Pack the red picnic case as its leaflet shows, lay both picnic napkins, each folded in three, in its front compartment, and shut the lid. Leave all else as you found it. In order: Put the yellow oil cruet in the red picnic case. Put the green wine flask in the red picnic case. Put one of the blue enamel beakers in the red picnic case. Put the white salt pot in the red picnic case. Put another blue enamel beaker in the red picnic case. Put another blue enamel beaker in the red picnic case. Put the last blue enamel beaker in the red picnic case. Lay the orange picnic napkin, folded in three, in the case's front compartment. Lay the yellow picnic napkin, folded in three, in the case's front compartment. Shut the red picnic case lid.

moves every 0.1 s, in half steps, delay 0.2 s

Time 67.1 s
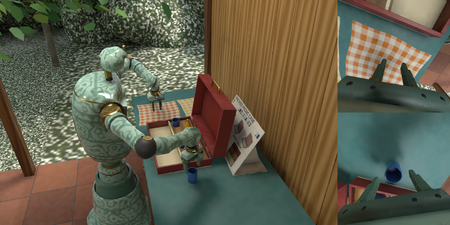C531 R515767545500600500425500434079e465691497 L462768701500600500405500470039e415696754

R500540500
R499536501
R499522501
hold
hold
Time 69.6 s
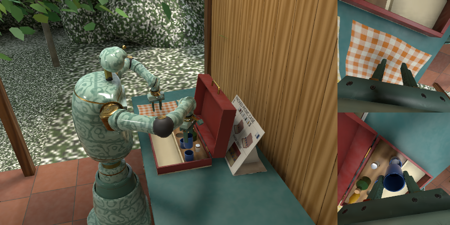C531 R512747583500600499451499413051e484679517 L462769701500600500405500470039e415696754

R479498606501478501500
R479500606500476500500
R479500606501476499500
R478500604501476499500
R479504600501478499500
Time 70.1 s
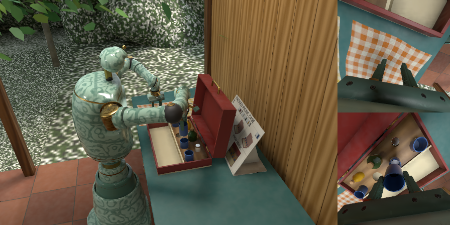C531 R506746614500600499474499403051e494678541 L462768701500600500405500470039e415696754

R482528589503480500500
R487552573503484500500
R493556542501492499500 L500500500
R498546513
R500526500
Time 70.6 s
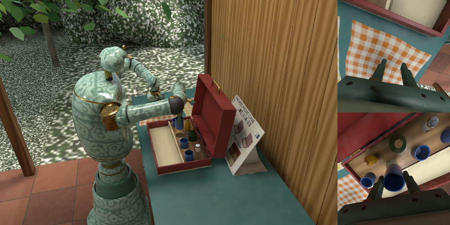C531 R501754638500600500492500400051e497682566 L462769702500600500405500470039e415696754

R501508499500498500500
R500500500
R499498499500500500500
R499498499
R499500499
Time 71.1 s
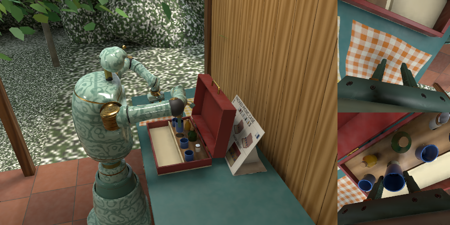C531 R501759639500600500494500400051e497686569 L462769702500600500405500470039e415696754

R500510500
R499522501
R497530500
R497532500
R500532500
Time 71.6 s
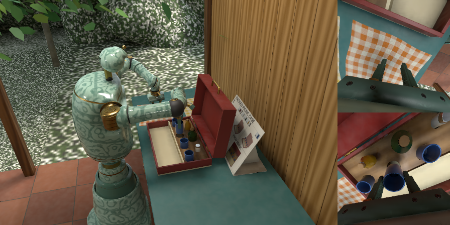C531 R501761639500600500493500400051e497687569 L462769702500600500405500470039e415696754

R500530500
R499530499
R499528499
R500524500
R500518500
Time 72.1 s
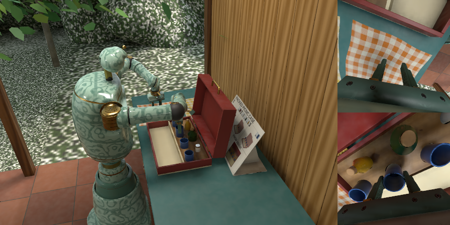C531 R500771639500600500493500400051e497693570 L462769702500600500405500470039e415696754

hold
R497502500500500500515
hold
hold
hold
hold
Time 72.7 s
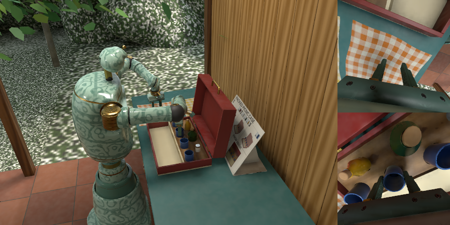C531 R500775639500600500493500400051e497695571 L462769702500600500405500470039e415696754

hold
R500496500
R500482500500504500500
R499468499500510500495
R499464499500526500500
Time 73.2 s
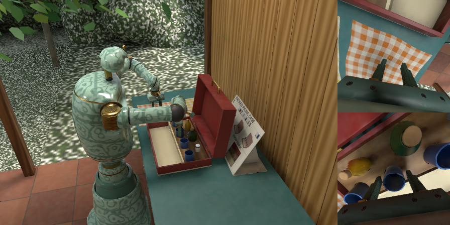C531 R500774639500600500493500400066e497695571 L462769702500600500405500470039e415696754

R500466500500544500495
R500474500500554500500
R499482499500558500495
R499484499500560500500
R499484499500558500495
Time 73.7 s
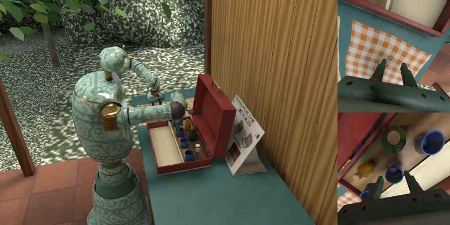C531 R500766639500600500463500407056e497691569 L462769702500600500405500470039e415696754

R500484500501558499500
R500486500500558500496e500510494
R500486500500556500500
R500488500500550500500
R497490500500538500500
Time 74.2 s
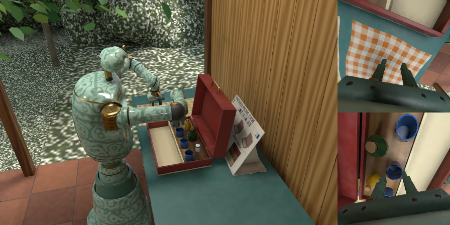C531 R500762639500600500419500442042e497692568 L462769702500600500405500470039e415696754

R497492500500524500500
R499496499500512500500
hold
hold
hold
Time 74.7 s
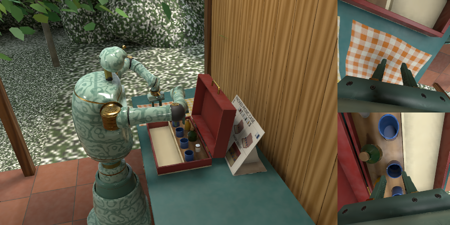C531 R500760639500600500405500470042e497693568 L462769702500600500405500470039e415696754

B499503500
B497509498
B496516495
B494523493
B492528492
B491533490
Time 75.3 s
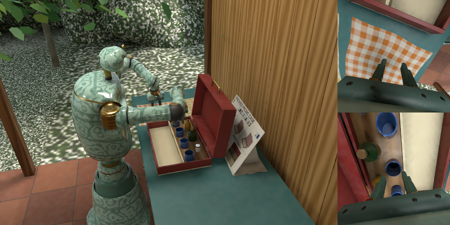C531 R499760642500600500404500470042e495693570 L461768704500600500405500470039e414696757

B490538489
B489542488
B488544487
B488546486
B488546487
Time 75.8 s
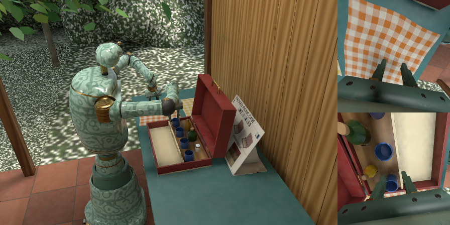C531 R491760656500600500403500474042e485693584 L456769720500600500403500474039e411696774

B487547486
B488545486
B489543488
B489540489
B490535490
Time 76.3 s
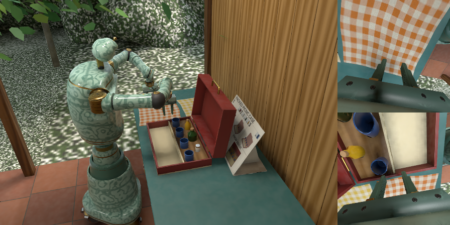C531 R482760672500600500402500479042e471693603 L450769738500600500402500479039e408696796

B492530491
B493524493
B495518495
B497512496
hold
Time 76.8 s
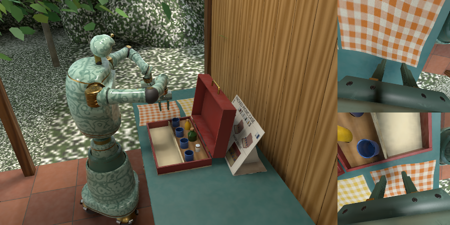C531 R475760688500600499401500483042e463693617 L446769755500600500401500483039e406696813

hold
hold
hold
hold
R482508504
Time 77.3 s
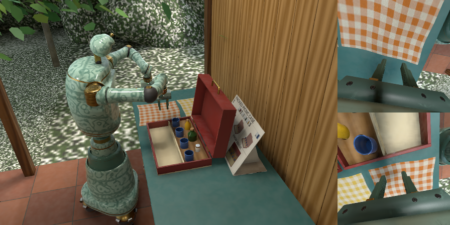C531 R474760689500600500401500484042e461693619 L445769757500600500401500483039e406696815

R462518509
R439528517
R423536521
R432532518
R453520512
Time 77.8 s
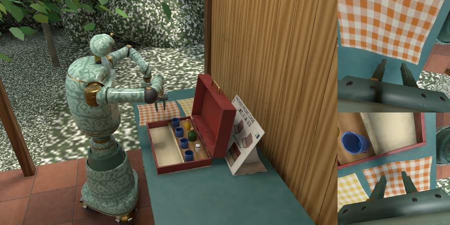C531 R469762691500600500401500484042e461695620 L445769757500600500401500483039e406696815

R476510506
hold
hold
hold
hold
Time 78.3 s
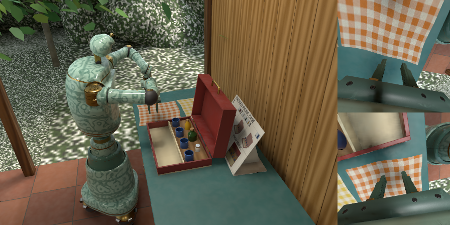C531 R456769694500600500401500484042e461699623 L445769757500600500401500483039e406696815

R497512497500502500500 L497512497500502500500
R493530496500504500500 L496530496500504500500
R490552493500506500500 L492552491500506500500
R489568491500506500500 L490568490500506500500
R490566493500504500500 L490566493500506500500
R494550497501504499500 L493550496
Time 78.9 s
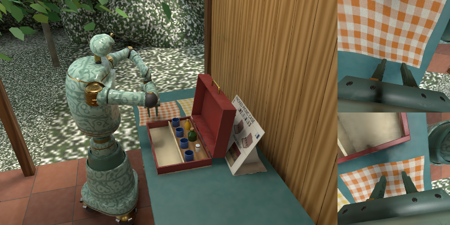C531 R454777693500600500401500487042e460703623 L444777755500600500401500487039e408699814

R496538498 L496538498
R499526499500500500490 L499526499499500499493
R500514500500498500500 L500512500
R500506500500498500490 L501508501500498500490
R501506499500498500490
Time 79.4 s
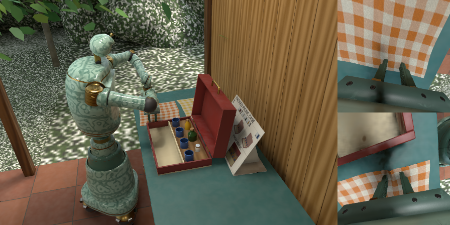C531 R453788693500600500401500489032e459712623 L443788754500600500401500489033e410705813

R503506500500498500492 L501508501501498499490
R503506500500496500500 L501508501501496499490
R501506499501496499493 L501508501499496499494
hold
R501506499499498499500 L500508503500498500495
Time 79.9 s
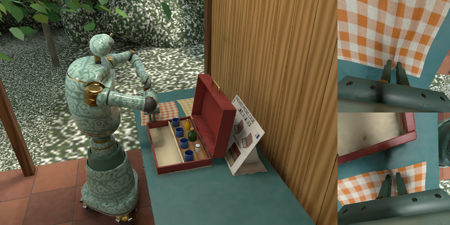C531 R453788693500600500401500486006e459712624 L443788754500600500401500487006e410705812

L500508503500496500500
R501506499500498500500
hold
hold
hold
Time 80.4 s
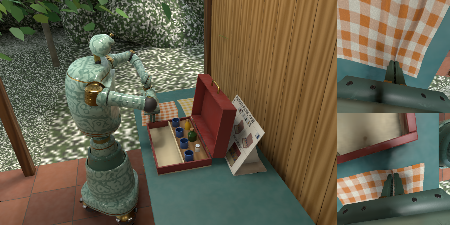C531 R453788693500600500401500485006e459711623 L443788754500600499401500485002e410705813

R501504499 L500506503
R501494499 L500496503
R501482499500500500495 L500484503
R500470500 L500472500
R497470500 L499470499
R499482499 L499482499
hold
